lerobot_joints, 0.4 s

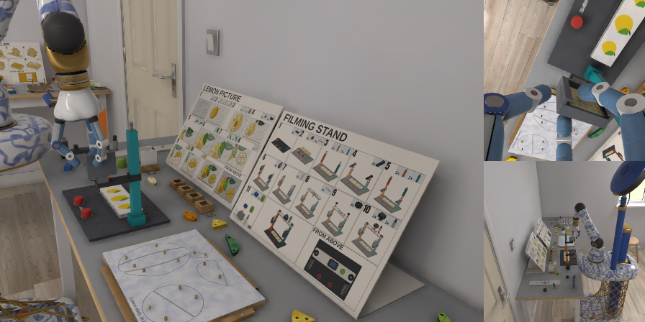R joints 38 31 -40 108 33 51 -92, 240 -405 189, 9 1 -100, 99 -5 9, 34, tips 0 -25 146, 22 13 147, -22 12 146. Torso joints 589. Base. Camera 79 -1246 476, 51 79 -33, 85 -53 4
{"j1.pos": 37.8, "j2.pos": 31.2, "j3.pos": -39.7, "j4.pos": 108.2, "j5.pos": 32.6, "j6.pos": 50.7, "j7.pos": -92.2, "grip.pos": 24, "thumb_x.pos": 0.0, "thumb_y.pos": -24.5, "thumb_z.pos": 146.3, "index_x.pos": 21.9, "index_y.pos": 12.7, "index_z.pos": 146.9, "middle_x.pos": -21.6, "middle_y.pos": 12.4, "middle_z.pos": 146.5, "t1.pos": 589.0, "forward.pos": 0.0, "left.pos": 0.0, "turn_left.pos": 0.0}

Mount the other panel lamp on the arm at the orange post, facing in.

{"j1.pos": 33.8, "j2.pos": 26.4, "j3.pos": -42.7, "j4.pos": 109.3, "j5.pos": 29.0, "j6.pos": 53.3, "j7.pos": -86.1, "grip.pos": 24, "thumb_x.pos": 0.0, "thumb_y.pos": -25.3, "thumb_z.pos": 146.2, "index_x.pos": 22.3, "index_y.pos": 13.2, "index_z.pos": 146.5, "middle_x.pos": -21.9, "middle_y.pos": 12.2, "middle_z.pos": 146.1, "t1.pos": 589.0, "forward.pos": 0.0, "left.pos": 0.2, "turn_left.pos": 0.0}
